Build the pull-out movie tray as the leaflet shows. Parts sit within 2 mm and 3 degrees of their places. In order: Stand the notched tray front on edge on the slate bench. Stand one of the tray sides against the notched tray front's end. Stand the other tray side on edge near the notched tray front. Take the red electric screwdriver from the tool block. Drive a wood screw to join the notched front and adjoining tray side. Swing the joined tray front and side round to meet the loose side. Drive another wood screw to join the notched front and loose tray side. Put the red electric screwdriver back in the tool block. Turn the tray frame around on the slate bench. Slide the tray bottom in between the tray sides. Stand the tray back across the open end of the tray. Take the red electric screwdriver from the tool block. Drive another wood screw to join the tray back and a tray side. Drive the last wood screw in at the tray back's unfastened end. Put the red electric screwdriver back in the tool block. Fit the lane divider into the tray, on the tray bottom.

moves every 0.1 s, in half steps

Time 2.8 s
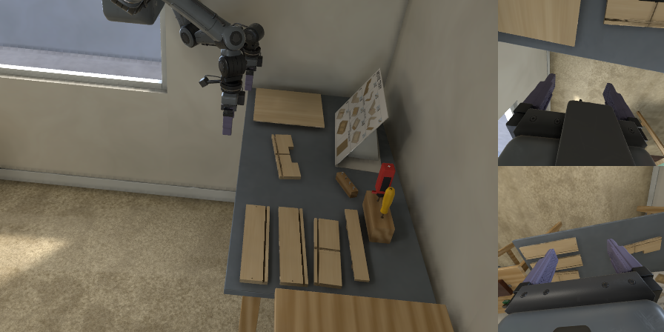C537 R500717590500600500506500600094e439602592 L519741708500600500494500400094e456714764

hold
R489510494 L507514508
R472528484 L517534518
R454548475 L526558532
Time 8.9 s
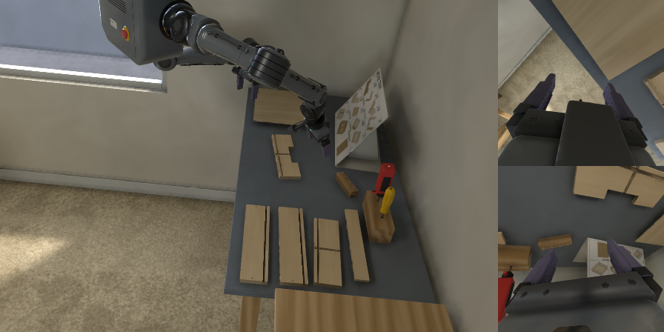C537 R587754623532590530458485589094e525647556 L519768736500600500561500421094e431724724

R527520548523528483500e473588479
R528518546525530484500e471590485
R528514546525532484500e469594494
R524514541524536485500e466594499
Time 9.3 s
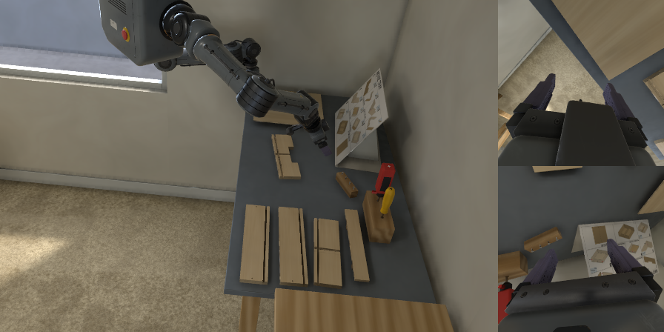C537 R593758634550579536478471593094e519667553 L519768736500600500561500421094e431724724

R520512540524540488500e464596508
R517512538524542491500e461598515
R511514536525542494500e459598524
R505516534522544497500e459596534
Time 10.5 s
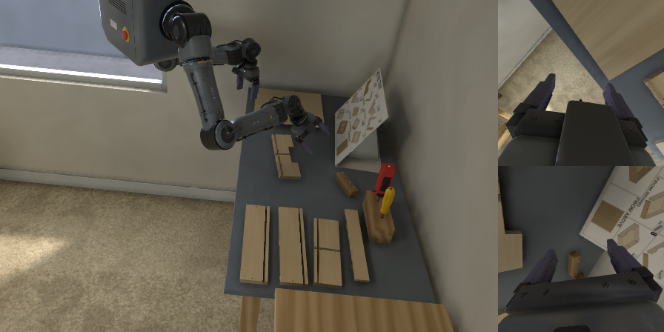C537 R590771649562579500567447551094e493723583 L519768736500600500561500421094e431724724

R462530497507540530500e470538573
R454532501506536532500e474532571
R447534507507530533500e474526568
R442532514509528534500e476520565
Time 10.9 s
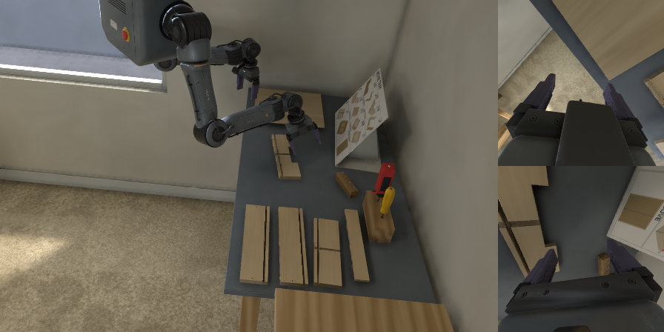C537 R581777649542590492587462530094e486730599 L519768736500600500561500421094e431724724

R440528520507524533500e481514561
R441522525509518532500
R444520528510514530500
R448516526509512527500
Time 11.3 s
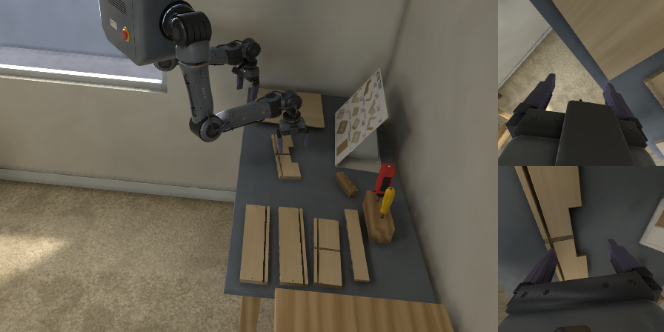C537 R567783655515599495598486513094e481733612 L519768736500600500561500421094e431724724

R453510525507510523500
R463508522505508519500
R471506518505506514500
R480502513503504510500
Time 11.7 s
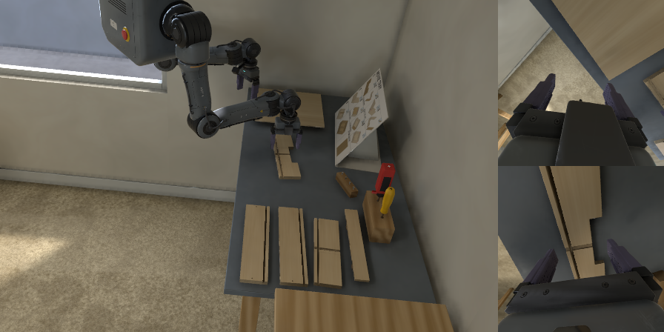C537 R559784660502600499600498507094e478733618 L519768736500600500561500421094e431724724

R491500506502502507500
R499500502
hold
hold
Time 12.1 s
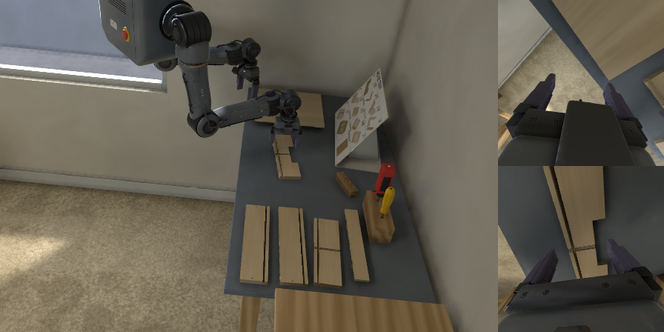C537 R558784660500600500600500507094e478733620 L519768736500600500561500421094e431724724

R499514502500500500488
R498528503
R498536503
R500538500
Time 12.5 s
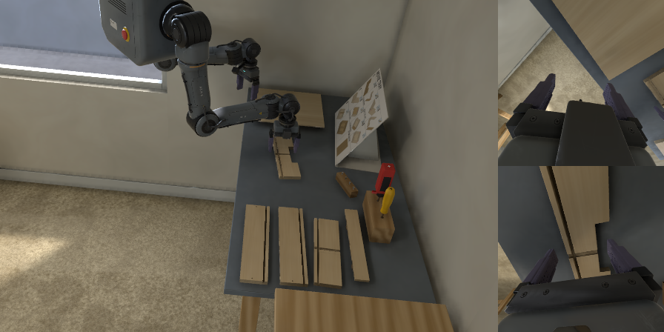C537 R558791661499600500600501507093e477734621 L519768736500600500561500421094e431724724

R500532500501500498500
R500520500
R500510500
hold
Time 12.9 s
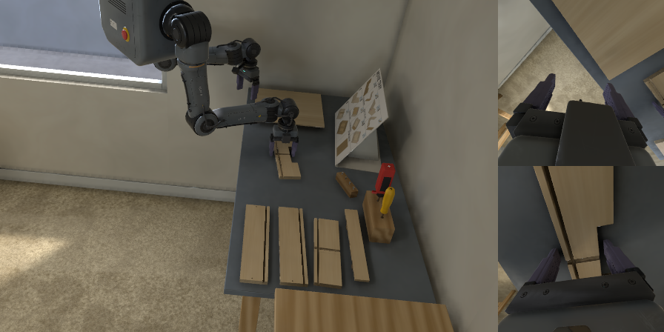C537 R558794661500600501600500507082e476734623 L519768736500600500561500421094e431724724

hold
R500500500500498500460
R500500500500500500460
R500500500500500500460
hold
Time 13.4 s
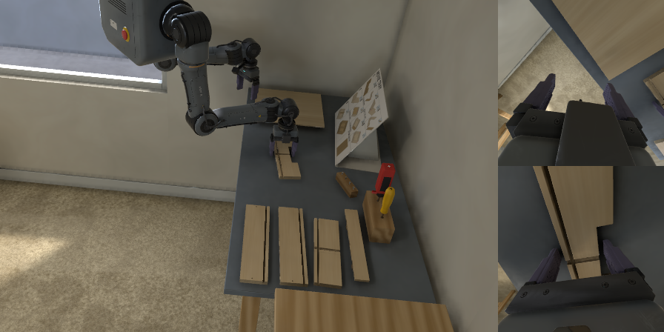C537 R558794661500600501600500507074e476734623 L519768736500600500561500421094e431724724

R500500500500500500460
R498500499500500500460
R500500500500500500490
R500500500500500500490
R500500500500500500490
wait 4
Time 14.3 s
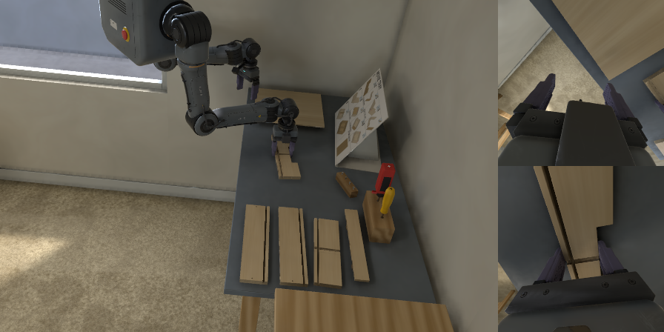C537 R558794661500600501600500507061e476734623 L519768736500600500561500421094e431724724

R500484500 L508484506500496500460
R497466500 L516466515500492500460
R489444502 L523448525497488500460
R471430505501498498500 L524440531497482500500
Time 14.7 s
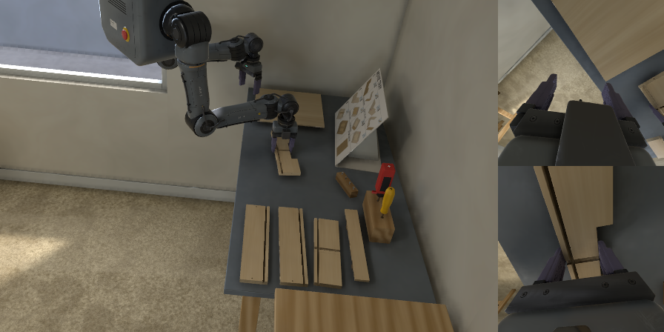C537 R556788661500600501600500507061e476734620 L522761739500600499565499424081e435722726

R440430512507494498500 L524440531499474502461
R413438519510490497500 L523446533498470503500
R401446525510488497500 L520452533496466502500
R400450529512488497500 L519456535496460502500
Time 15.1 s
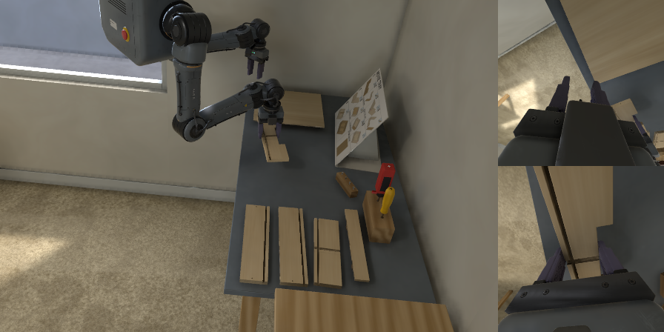C537 R539773665503600507599496514061e464734612 L527749747499600497581499441042e443716731

R407452533514486495500 L517462533495456504500
R411456538515486494500 L516468532496452505500
R417460543515486494500 L513474532496446505500
R425462546516484492500 L512478534496442505500
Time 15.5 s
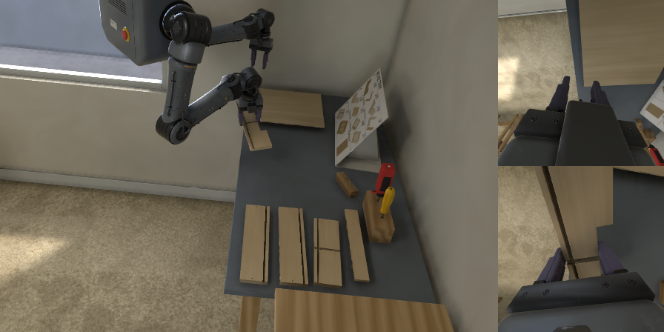C537 R519764673506598518597490523061e452732604 L530742754498600493597500474042e449709735

R432466549516482492500 L509484534495438506500
R437468553517482491500 L507488533496432509500
R444472558518482489500 L505494534494428511500
R450476562518482489500 L502498534496424512500
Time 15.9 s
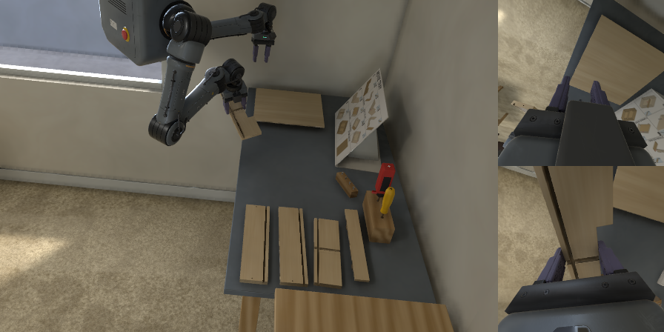C537 R505757684510594532592479534061e448730598 L532739762496599487596507526042e454702739

R455480566520482487500 L501506536496418515500
R462480569521482486500 L499510534495414516500
R470484573521480483500 L496514532495414519500
R475488576521480483500 L494518531497418520500
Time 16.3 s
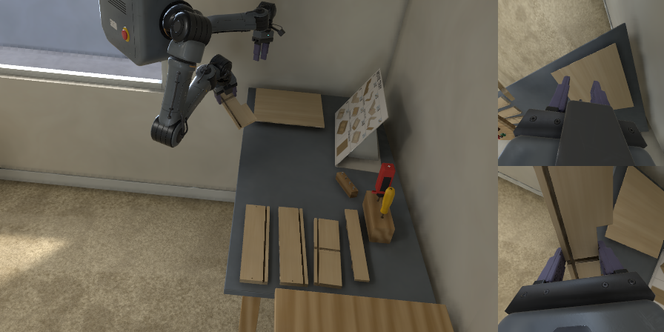C537 R497753697513588545584466541061e451730596 L532741768494598481566518573042e460693742

R481492581522480481500 L497516523499436514500
R486496585521480479500e528510516 L498510513500460510500
R493500588521480476500e537512521 L498506506499480504500
R504502591522480474500e527510531
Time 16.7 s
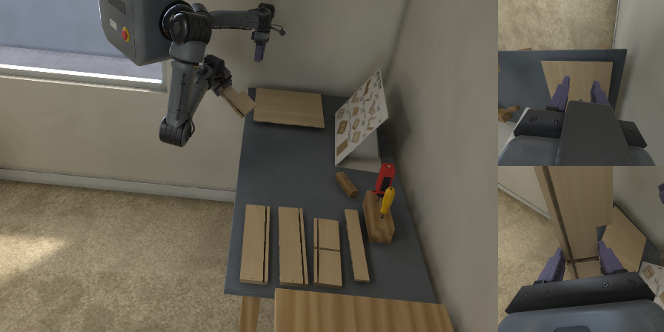C537 R493752718519576563569444547061e456732600 L531744772493597477528524593042e463687743

R506504598525482474500e524510538 L499500502500500500500
R512508600525482471500e531510541
R520510603523482470500e537508551
R527514606524484468500e541506559
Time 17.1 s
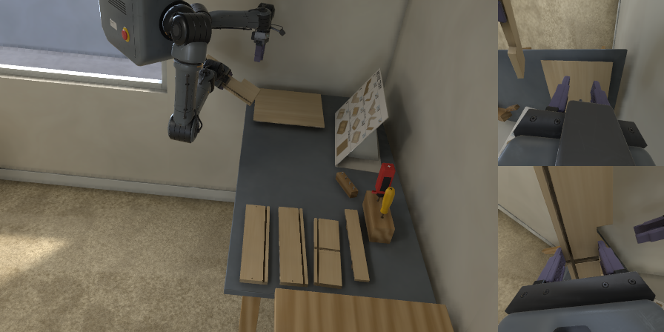C537 R495754740523559578548424544061e463734609 L531744772493597477527524593042e463687743

R532518610525484467500e545504567
R538520612525486464500e547500573
R544522611523488463500e547494583
R544522604522490464500e543488588 L502498501
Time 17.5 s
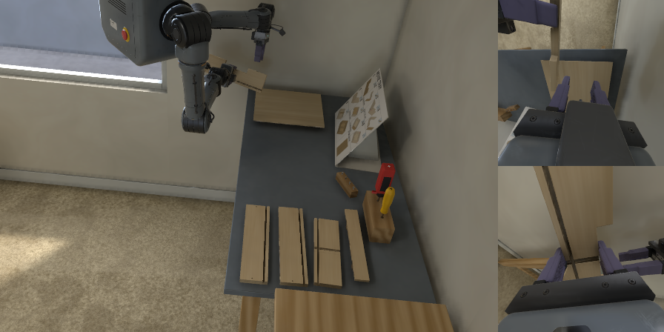C537 R502759764526537589521408532061e473734626 L531744772493597477528524593042e463687743

R538516579518494473500e533486573
R525510549511496483500e521488551
R514506521504500491500e511492526
R508502506e504498508
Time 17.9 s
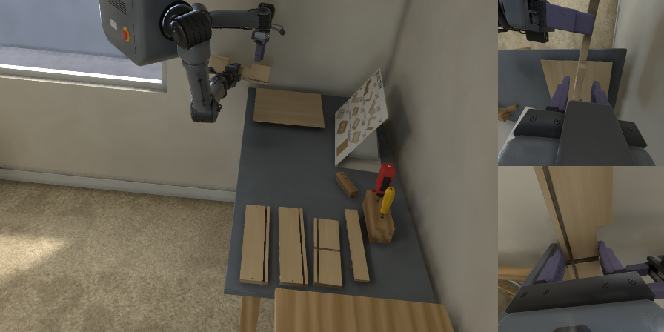C537 R507762776527525593507403524061e478731637 L531744773493597477528524593042e463687743

Re500500503
R502498501
hold
hold
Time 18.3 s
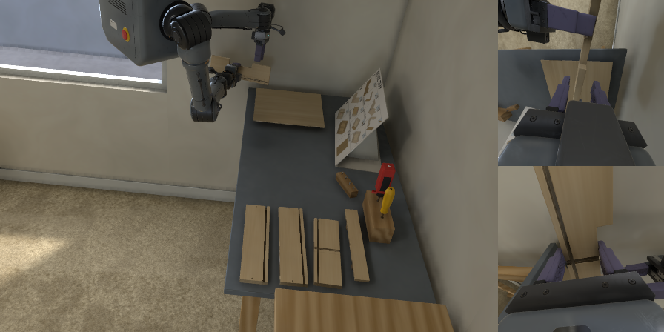C537 R507761776528525593507403524061e478731637 L531744773493597477528524593042e463687743

L498516496
L494534491
L494550485499502502500
L495558484
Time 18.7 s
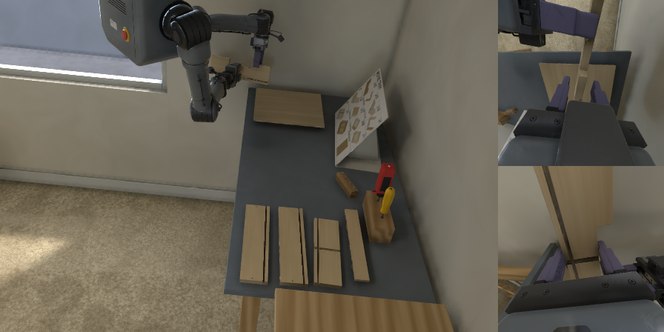C537 R507762776528525593507403524061e478731637 L530750771493597476528525593042e462689741

L495558484
L495554486
L496542492
L499524494
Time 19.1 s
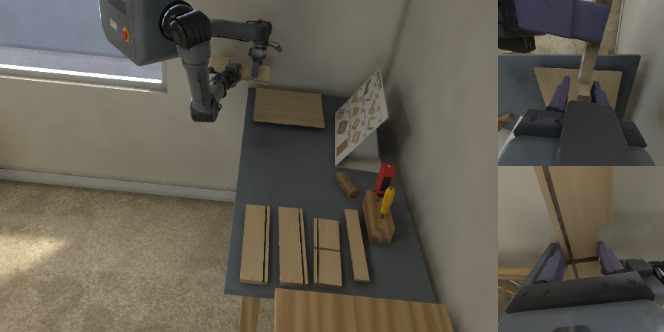C537 R507762776528525593507403524061e478731637 L529763768492597476528525593042e462692738

L501510498
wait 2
L500500500500500500460
L500500500500500500460
L500500500500500500460
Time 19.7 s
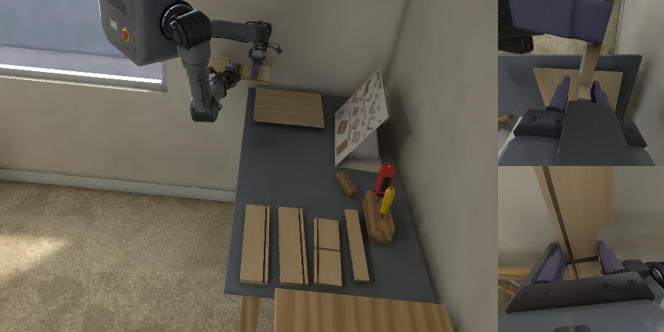C537 R507762776528525593507403524061e478731637 L529763767492597476528525593041e462692738

hold
L500500500500500500473
hold
hold
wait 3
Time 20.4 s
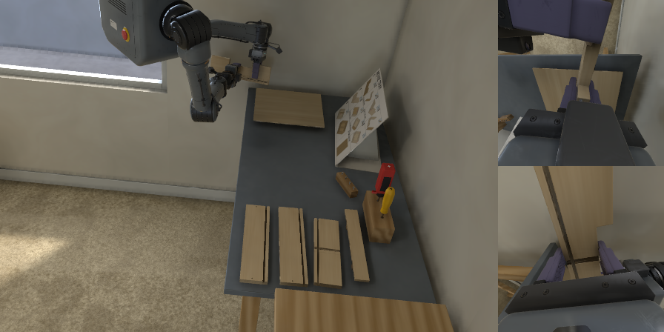C537 R507762776528525593507403524061e478731637 L529763767492597476529525593019e462692738

R502500501500498500533
hold
hold
L500500500500500500500
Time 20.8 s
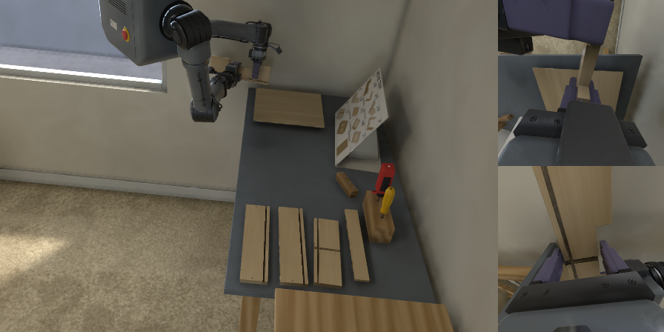C537 R507761776527525593506403524077e478731637 L529764767493597476528525593019e462692738

hold
hold
hold
hold
R496498489
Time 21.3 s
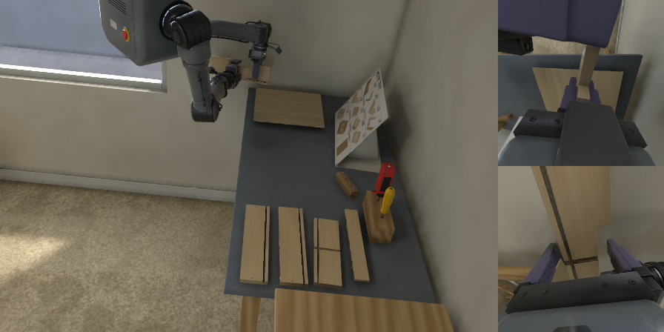C537 R507761776527525593506403524094e478731637 L529764767493597476528525593019e462692738

R491492473
R486488449 L498498499
R486488426
R496494422 L490496507
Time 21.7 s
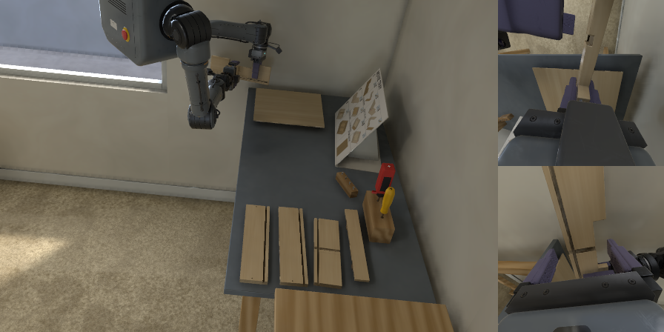C537 R505759766527525593507403524094e476733626 L529764767493597476528525593019e462692738

R516508432 L472492524
R521512456 L462488537
R512508481 L458488539
L467490527
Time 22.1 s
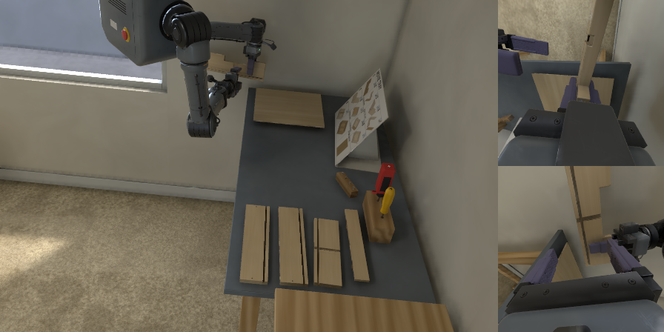C537 R508761755527525593507403524094e477734616 L521762774493597476528525593019e456698741

L485494514
hold
L503498500
hold
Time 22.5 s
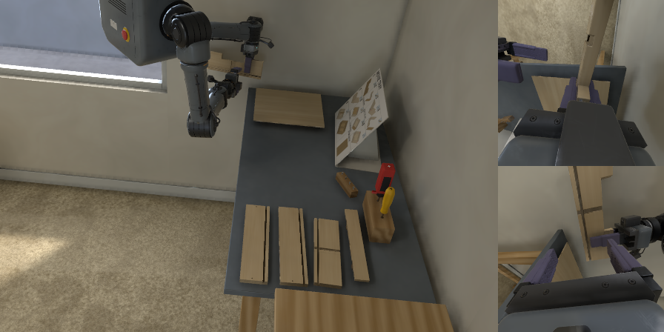C537 R508761755527525593506403524094e477734616 L520761775493597476528525593019e455699743

B499499499
B495493496
B490486491
B484478486
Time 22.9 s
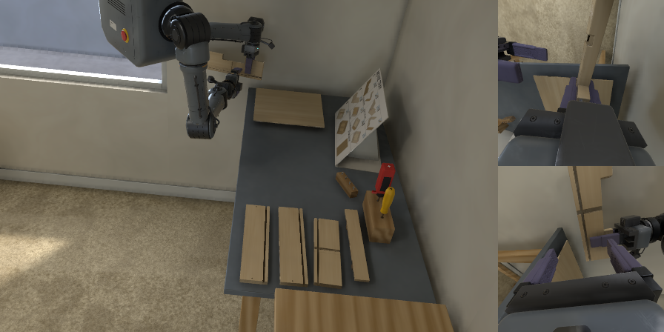C537 R509761751528525593507403524094e476734612 L521761771493597476530525592019e456699739

L500500493500500503500 B478471481
B473465477
B469460474
B465455471
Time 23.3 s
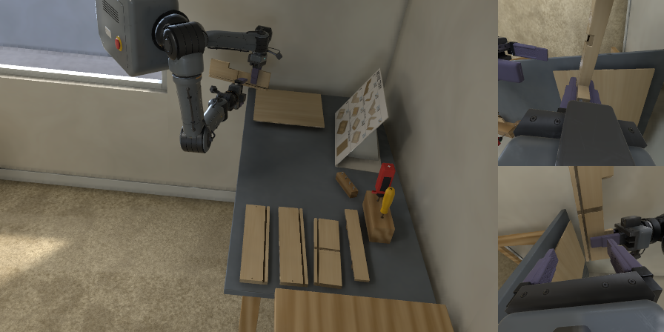C537 R514761730533525591508403523094e473734589 L527761749491597477535525590019e462699717

B463451469
B461448467
B460447466
B459446465
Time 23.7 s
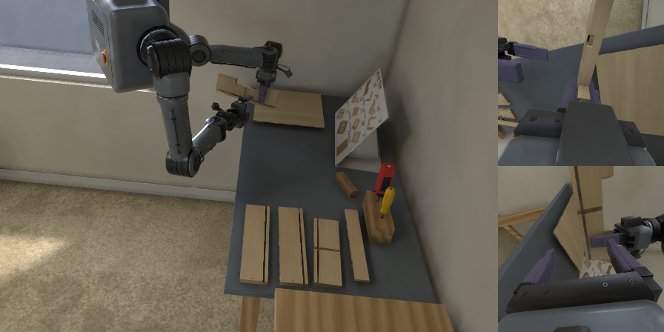C537 R521761687543525587511403522094e465734556 L536761705488597478545525586019e467699685

B459446465
B460447466
B462450468
B465454470
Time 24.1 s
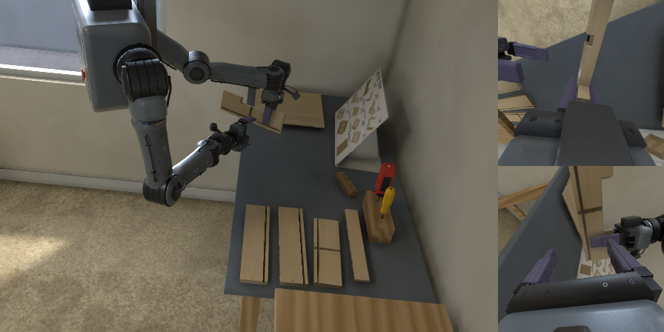C537 R522761647552525582513403521094e453734522 L539761663486597479553525581019e468699650

B468458473
B472463476
B477469480
L501498506 B482475484
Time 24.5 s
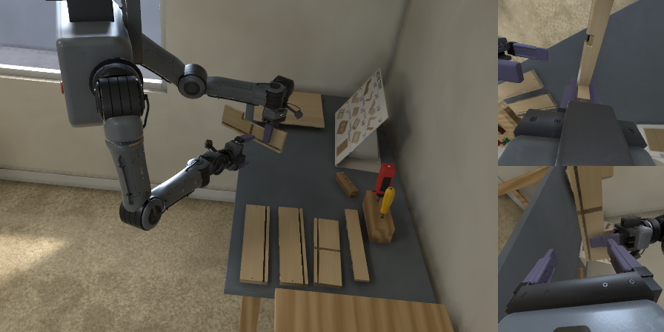C537 R521761618558525577515403520094e443734499 L539761633484597480559525577019e467699626

B487482489
B493489493
hold
hold
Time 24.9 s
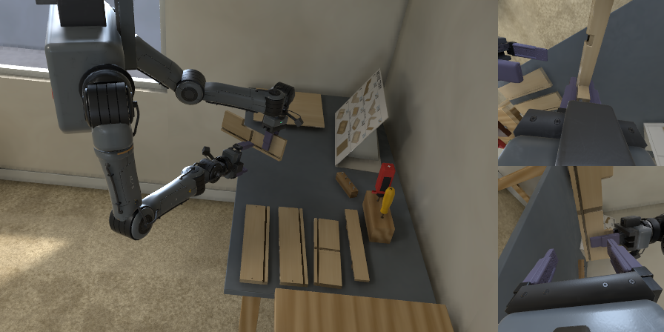C537 R520761609560525576515403520094e439734492 L538761623484597481561525575019e467699618

hold
hold
hold
hold
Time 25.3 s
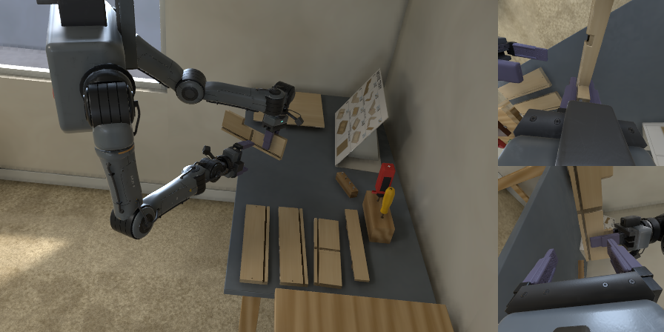C537 R520761610560525576515403520094e439734493 L539761624484597481561525575019e467699618

hold
R527498491488498496500 L501500506500516497500
R557498478476494492500 L503502510498532493500
R589496462462488487500 L506506515497550488500
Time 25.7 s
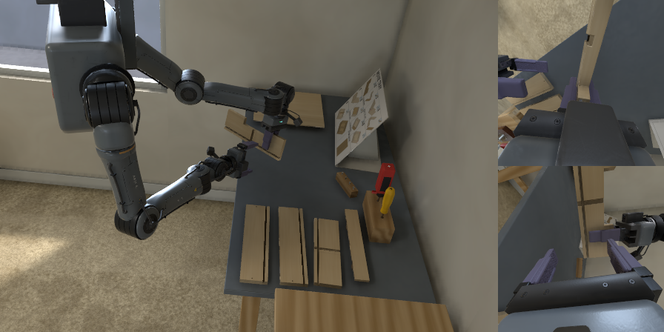C537 R526761608559529575512405528094e444733491 L539762625484597482570524567019e466700618

R605498451452482484500 L504508518496566485500
R606500447448480483500 L502512517496572485500
R600502445448478483500e607454475 L505512514496572485500
R588506444448474486500 L503514510498572486500
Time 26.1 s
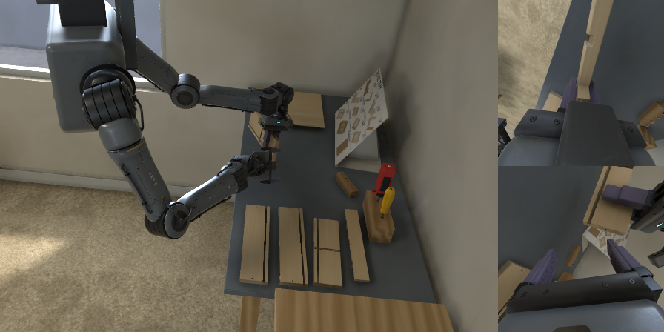C537 R549761597554549568493422562094e467725486 L540764629488598486597515520019e462705620

R579508442448470486500 L501518508498572486500
R569510442448468488500 L502520507500572487500
R559512442450466490500 L502520504500572487500
R550514440452464491500 L503520500498572489500
